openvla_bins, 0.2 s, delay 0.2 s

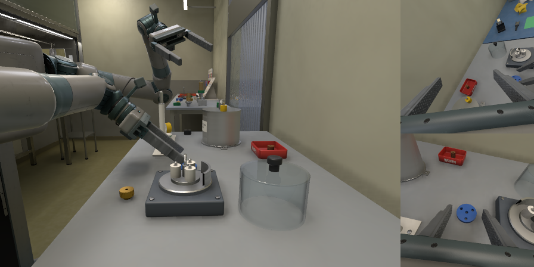R -57 56 629, 75 61 25, 14 23 -96, 75. L -19 -263 766, 68 56 -46, -73 49 -48, 128. Base. Camera 1088, 0 -97 -22

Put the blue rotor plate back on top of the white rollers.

133 133 129 128 128 128 143 128 128 128 128 128 128 255 128 128 128
